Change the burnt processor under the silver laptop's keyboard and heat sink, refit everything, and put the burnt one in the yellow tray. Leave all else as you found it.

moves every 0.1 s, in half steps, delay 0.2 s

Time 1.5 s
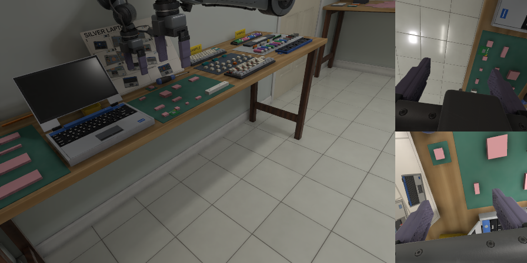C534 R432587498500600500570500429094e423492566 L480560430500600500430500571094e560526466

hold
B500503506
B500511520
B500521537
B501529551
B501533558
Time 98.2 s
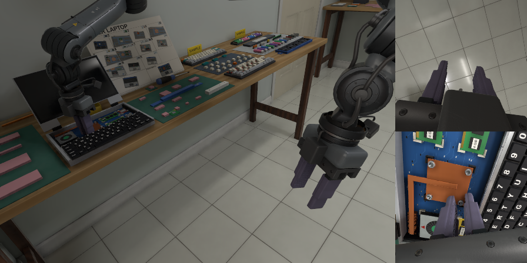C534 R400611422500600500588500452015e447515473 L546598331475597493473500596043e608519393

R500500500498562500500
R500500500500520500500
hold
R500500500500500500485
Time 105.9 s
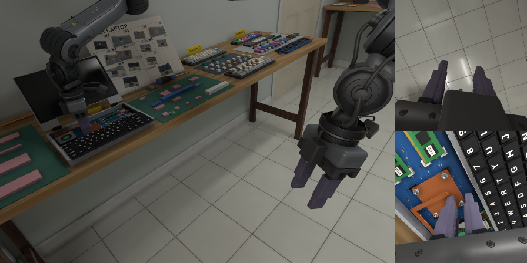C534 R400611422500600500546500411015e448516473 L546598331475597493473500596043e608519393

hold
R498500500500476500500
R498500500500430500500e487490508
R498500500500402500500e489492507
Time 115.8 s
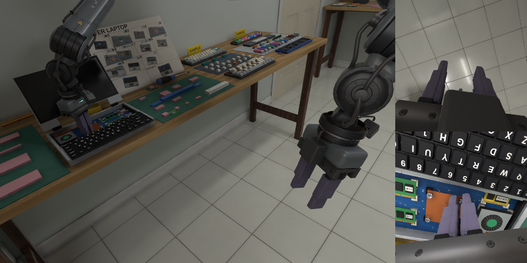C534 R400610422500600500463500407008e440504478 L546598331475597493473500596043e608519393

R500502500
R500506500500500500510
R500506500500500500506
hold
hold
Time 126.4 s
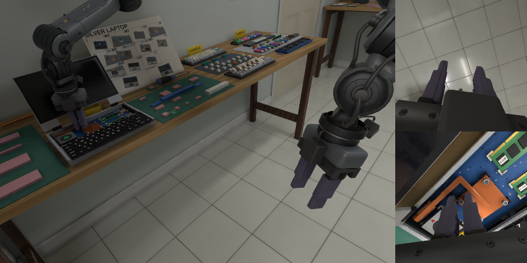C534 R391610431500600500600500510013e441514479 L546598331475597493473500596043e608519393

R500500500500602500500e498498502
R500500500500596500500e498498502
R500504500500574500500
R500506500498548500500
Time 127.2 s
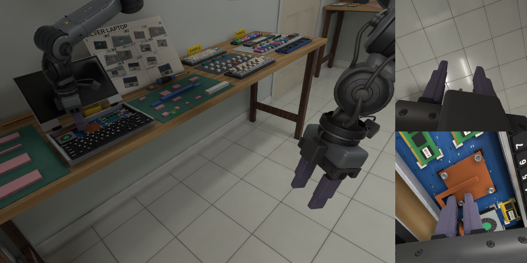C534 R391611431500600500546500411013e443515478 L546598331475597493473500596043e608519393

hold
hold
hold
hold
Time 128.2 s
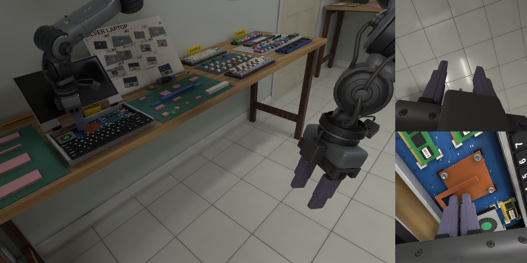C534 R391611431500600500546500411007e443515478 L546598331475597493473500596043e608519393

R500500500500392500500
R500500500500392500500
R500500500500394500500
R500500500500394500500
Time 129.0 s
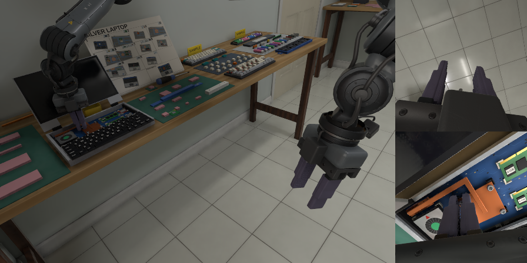C534 R391611431500600500587500549007e436507483 L546598331475597493473500596043e608519393

R500500500500392500500e502506498
R500500500500392500500e502502500
R500500500500392500500e500498502
R500500500500392500500e500498502
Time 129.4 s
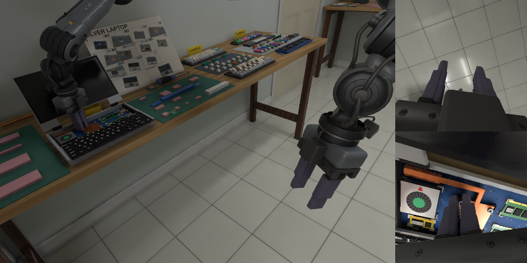C534 R391611431500600500522500597007e437508482 L546598331475597493473500596043e608519393

R500500500500392500500e500498502
R500500500500392500500e502502500
R500500500500392500500e502502502
R500500502500392500500e498500502
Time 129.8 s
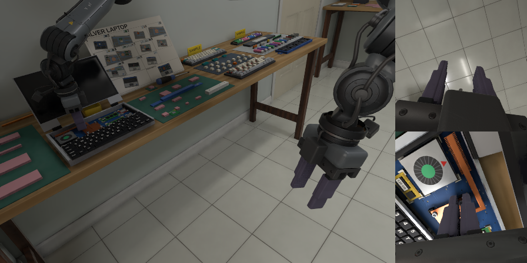C534 R391611431500600500443500582007e437508482 L546598331475597493473500596043e608519393

R500500502500392500500e498498502
R500502502500392500500e500500500
R500502502500392500500e500502500
R500502502500390500500e498500500
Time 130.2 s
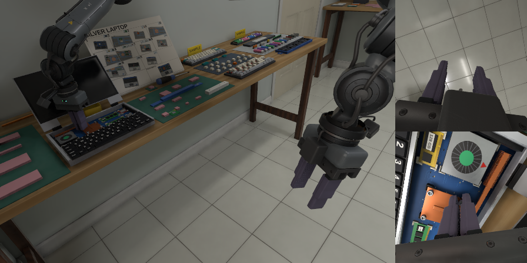C534 R391611431500600500401500513007e436508483 L546598331475597493473500596043e608519393

R500502502500400500510e498500500
R500502502500438500506
hold
hold
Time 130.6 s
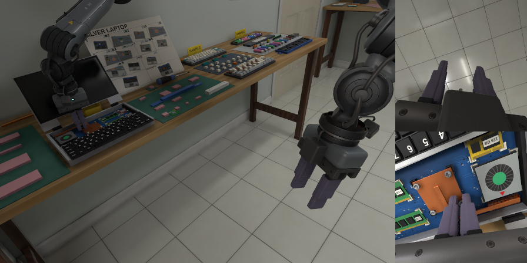C534 R391611431500600500422500437007e436507483 L546598331475597493473500596043e608519393

R502500498500502500500
R500494498500516500500
R500492498500536500500
R500494500500564500500
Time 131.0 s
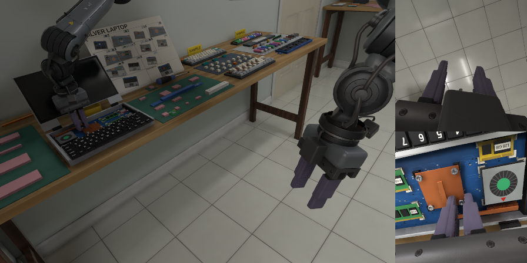C534 R391611431500600500428500431013e436507483 L546598332475597493473500596043e608519393

R500498500500590500500
R500500500500600500500
R500500498500600500500
R500500500500602500500
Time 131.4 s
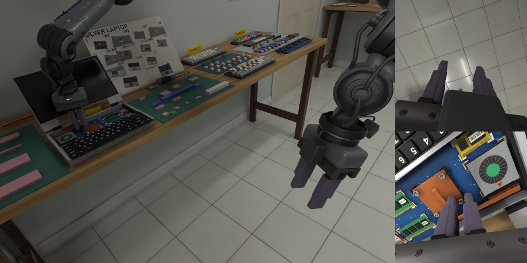C534 R391610431500600500404500471013e437509483 L546598331475597493473500596043e608519393

R502502500500602500500e518516486
R500502502500600500500e511510491
R500500500500600500500e501502496
R500500500500602500500e498500500
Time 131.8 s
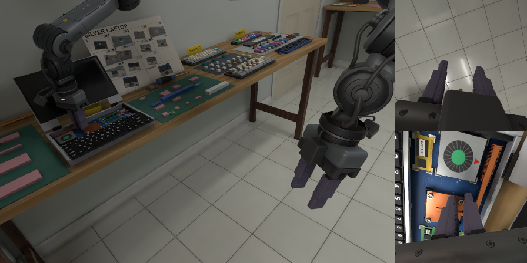C534 R391610431500600500412500547013e440513480 L546598331475597493473500596043e608519393

R500498500500602500500e500500498
R500500500500602500500e500500498
R500500500500600500500e500500500
R500500500500600500500e500500500
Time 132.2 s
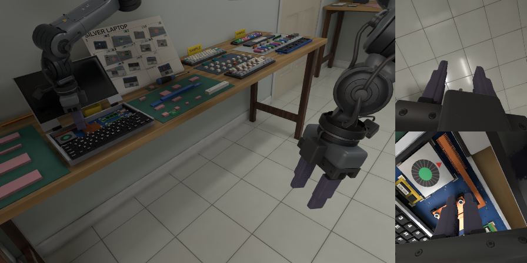C534 R391610431500600500471500596013e441514480 L546598331475597493473500596043e608519393

R500500500500602500500e500500500
R500500500500602500500e498498498
R500500500500602498500e500498500
R500500500500602500500e500500500
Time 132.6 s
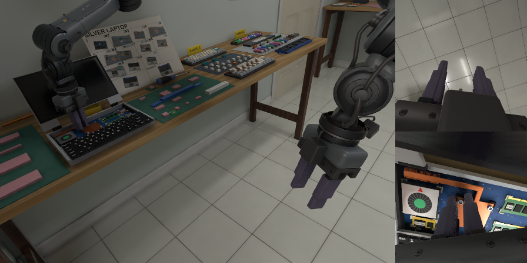C534 R391610431500600500547500588013e441514480 L546598331475597493473500596043e608519393

R500500500500602500500e500500500
R500500500500602500500e500498500
R500500500500600500500e500500502
R500500500500602500500e500500500
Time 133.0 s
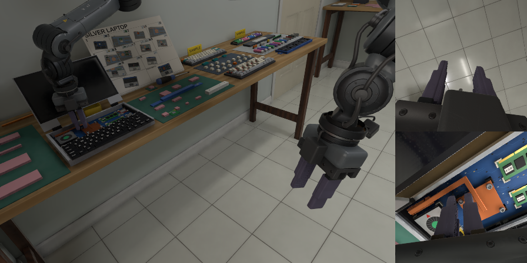C534 R391610431500600500596500529013e441513480 L546598331475597493473500596043e608519393

R500500502500602500500e500502500
R500500498500602500500e500500500
R500502500500598498500e502500498
R500502500500574500500
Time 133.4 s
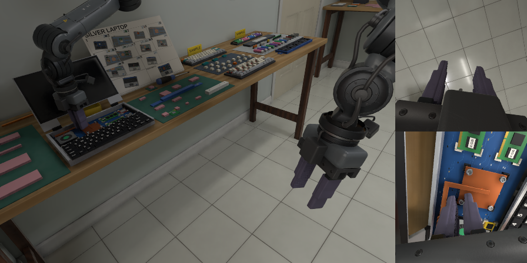C534 R391610431500600500588500453013e441513480 L546598331475597493473500596043e608519393

R500506500500548500500
R500506500500524500500
hold
hold
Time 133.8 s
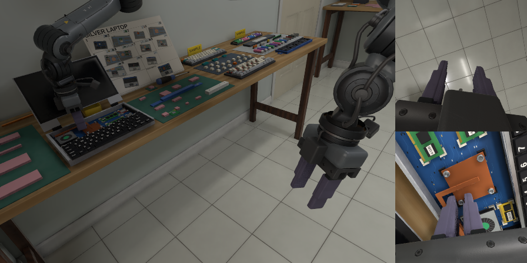C534 R391611431500600500549500413013e443515478 L546598331475597493473500596043e608519393

R500500500500500500487
R500500500
hold
hold
hold
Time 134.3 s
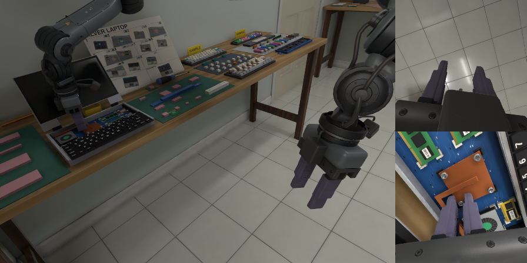C534 R391611431500600500546500411013e443515478 L546598331475597493473500596043e608519393

hold
R500500500500492500500
R500500500500454500500
R500500500500412500500e489492511
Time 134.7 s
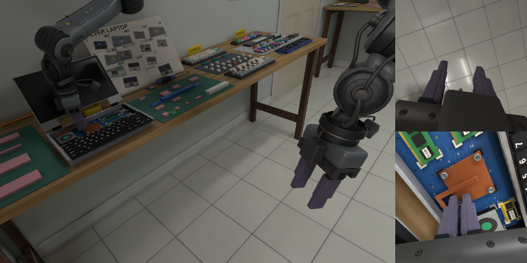C534 R391611431500600500546500411008e443515478 L546598331475597493473500596043e608519393

R500500500500394500500e498498502
R500500500500394500500e500500500
R500500500500392500500e500500500
R500500500500392500500e500502500
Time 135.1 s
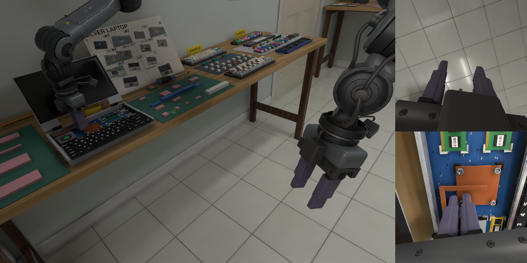C534 R391611431500600500586500449008e442514479 L546598331475597493473500596043e608519393

R500500500500392500500e500500500
R500500500500392500500
R500500500500392500500
R500500500500392500500
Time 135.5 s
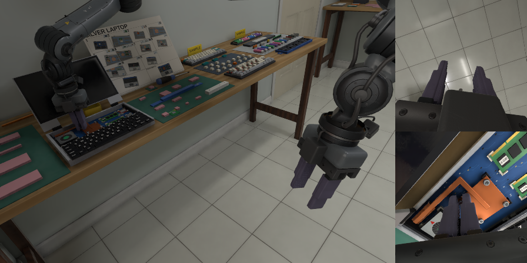C534 R391611431500600500596500530008e441514479 L546598332475597493473500596043e608519393

R500500500500392500500
R500500500500392500500
R500500500500392500500e494490503
R500500500500392500500e500500500
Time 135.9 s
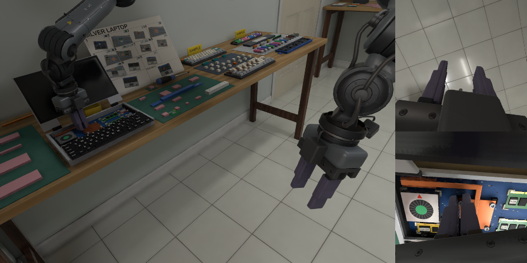C534 R391611431500600500542500591008e437509482 L546598331475597493473500596043e608519393

R500500500500392500500e500500500
R500500500500392500500e500500500
R500500500500394500500e500502500
R500500500500394500500e500500500
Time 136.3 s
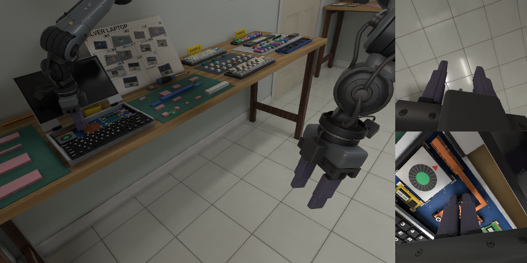C534 R391611431500600500460500592008e436508482 L546598331475597493473500596043e608519393

R500500500500392500500e500498500
R500500502500392500500e500502500
R500500502500392500500
R500500502500392500500e498500500
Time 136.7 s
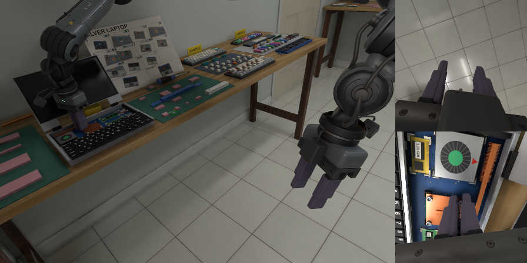C534 R391611431500600500406500533008e436508482 L546598331475597493473500596043e608519393

R500500500500392500500e504506499
R500500500500400500500
R500500500500438500500
R500500502500478500500
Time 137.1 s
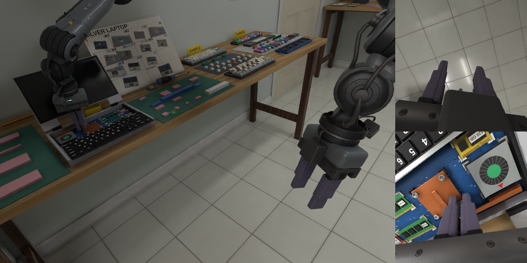C534 R391611431500600500412500452008e436508483 L546598331475597493473500596043e608519393

hold
hold
R500500500502500500510
R500500500502500500505
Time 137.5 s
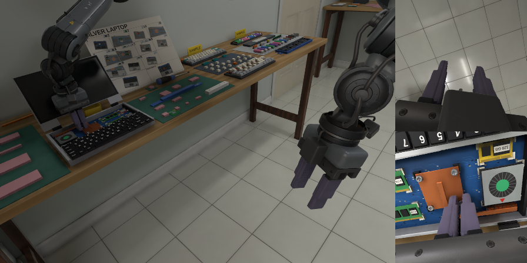C534 R391611431500600500429500430008e436506483 L546598331475597493473500596043e608519393

hold
hold
R500500500500504500500
R500496500500516500500
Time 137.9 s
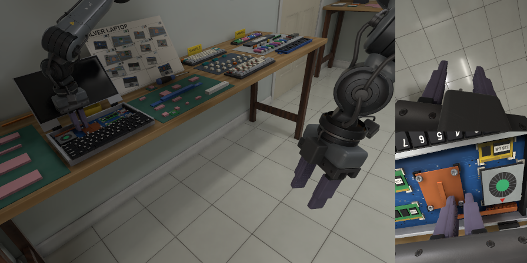C534 R391611431500600500429500430018e436507482 L546598331475597493473500596043e608519393

R500494500500534500500
R500494500500564500500
R500498500500590500500
R500500500500600500500e515526492
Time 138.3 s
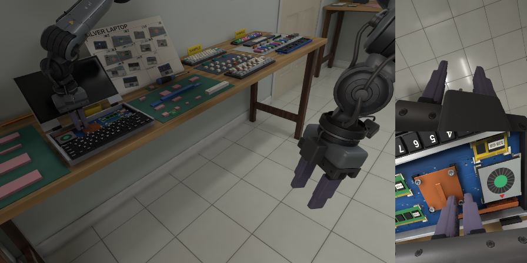C534 R391610431500600500420500440013e436507482 L546598331475597493473500596043e608519393

R502502500500602500500
R502502500500600500500
R500500500500600500500e513514490
R500500500500602500500e507506495
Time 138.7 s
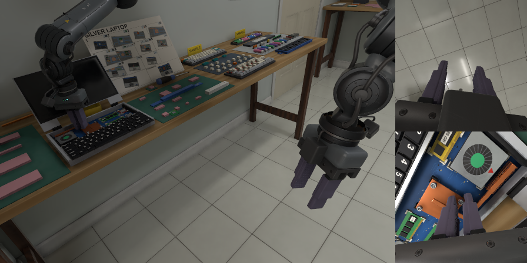C534 R391610431500600500401500510013e439512481 L546598331475597493473500596043e608519393

R500500500502602500500e502498496
R500500500500600500500
R500500500500600500500e500502500
R500500502500602500500e500502500
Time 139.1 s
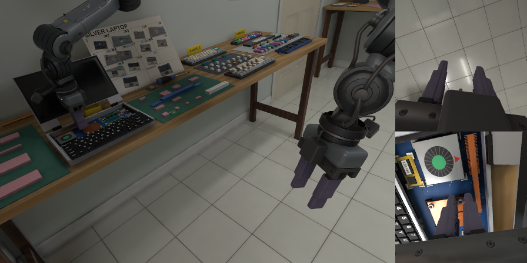C534 R391610431500600500437500577013e441513479 L546598331475597493473500596043e608519393

R500500498500602500500e500498500
R500500500500602500500e500500500
R500500500500600500500e500500500
R500500500500602500500e498500500
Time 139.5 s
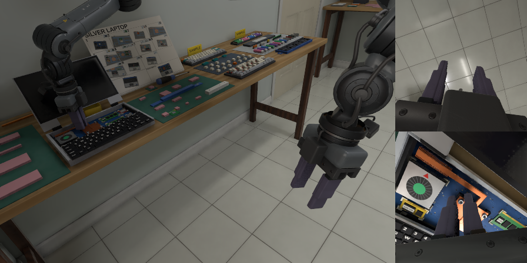C534 R391610431500600500510500600013e441513479 L546598331475597493473500596043e608519393

R500498500502602500500e500498500
R500500500500602500500e498500500
R502500500500602500500e500500500
R500500502500602500500e500500500
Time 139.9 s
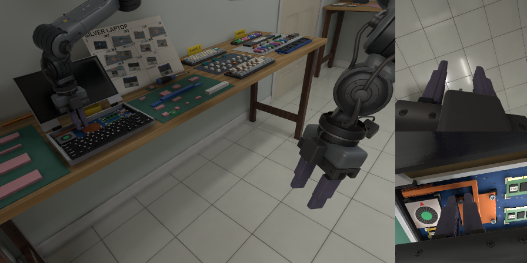C534 R391610431500600500577500564013e441513479 L546598332475597493473500596043e608520393

R500500500500600500500e500500500
R500500500500602500500e500500500
R500500500500602500500e500500500
R500500500500602500500e500500500
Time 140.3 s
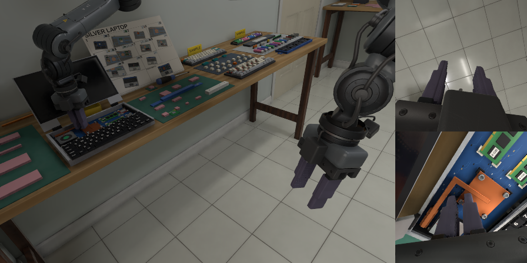C534 R391610431500600500600500491013e441513480 L546598331475597493473500596043e608519393

R500500500500598500500e500500500
R500504498500574500500
R500508498500548500500e515510490
R502506500500524500500e504504497
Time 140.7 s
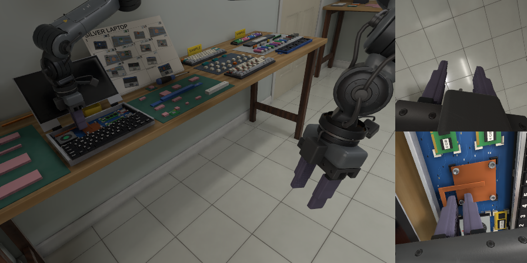C534 R391610431500600500565500424013e441513479 L546598331475597493473500596043e608520393

hold
hold
R500500500500500500487
hold
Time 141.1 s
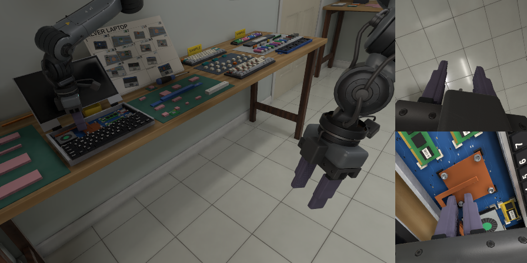C534 R391611431500600500546500411013e443515478 L546598331475597493473500596043e608519393

hold
hold
hold
hold
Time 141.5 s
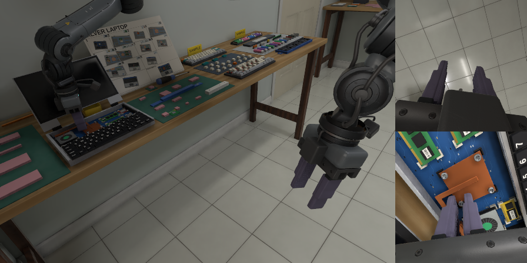C534 R391611431500600500546500411013e443515478 L546598331475597493473500596043e608519393

R500500500500492500500
R500500500500452500500e491494507
R500500500500412500500e491494507
R500500500500396500500e498498502
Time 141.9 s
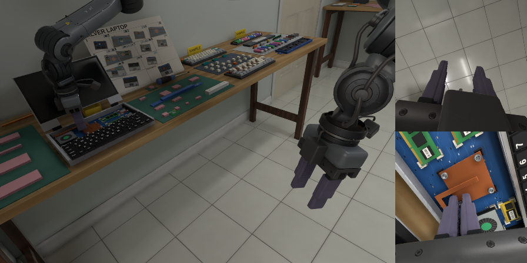C534 R391611431500600500548500412008e443515478 L546598331475597493473500596043e608519393

R500500500500394500500e500500500
R500500500500392500500e500502500
R500500500500392500500e500502500
R500500500500392500500e500500500
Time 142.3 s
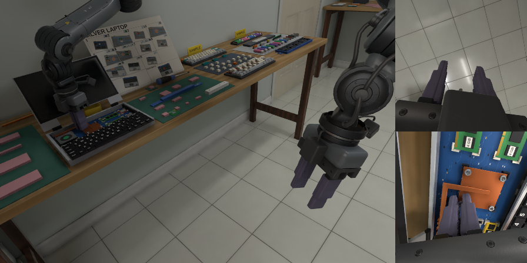C534 R391611431500600500595500468008e442514479 L546598331475597493473500596043e608519393

R500500500500392500500
R500500500500392500500
R500500500500392500500
R500500500500392500500
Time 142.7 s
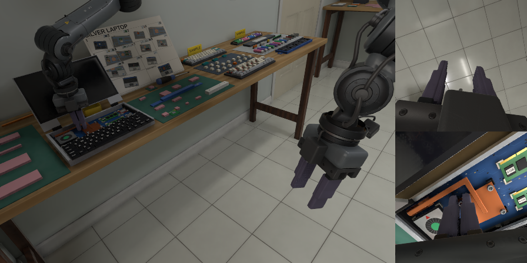C534 R391611431500600500587500549008e440513480 L546598331475597493473500596043e608519393

R500500500500392500500
R502500500500392500500
R502500500500392500500e496496499
R502500500502392500500e506506497
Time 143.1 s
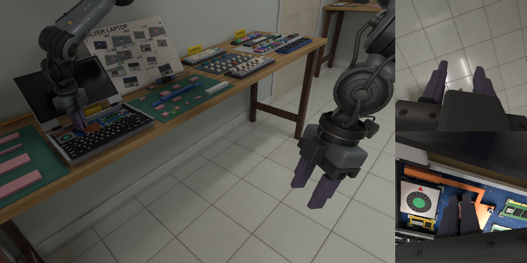C534 R391611431500600500522500598008e437508483 L546598331475597493473500596043e608519393

R502500500500392500500e500504498
R502500500500392500500
R502500502500392500500e498500498
R502500502500392500500
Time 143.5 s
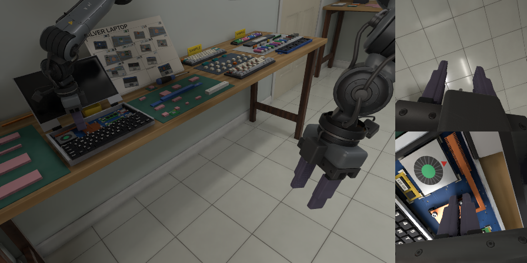C534 R391611431500600500442500582008e436508483 L546598331475597493473500596043e608519393

R500500502500392500500e500504498
R500500502502392500500
R502500500502392500500e502502496
R500500500500392500500
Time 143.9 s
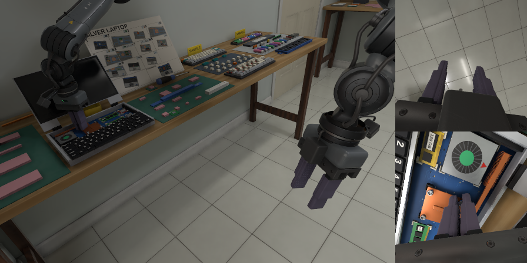C534 R391611431500600499401500512008e436508483 L546598331475597493473500596043e608519393

R500502502500392498500e500498498
R500500500500392500500
R500500500500400500500
R500498502500438500500
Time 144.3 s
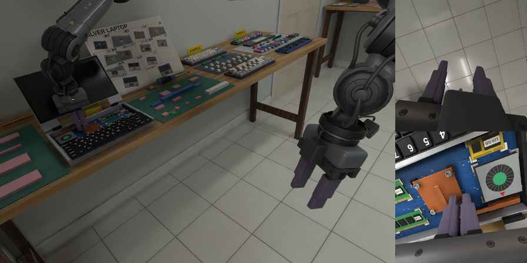C534 R391611431500600500424500435008e436507483 L546598331475597493473500596043e608519393

R500494500
R500494500500498500500
hold
R500500500
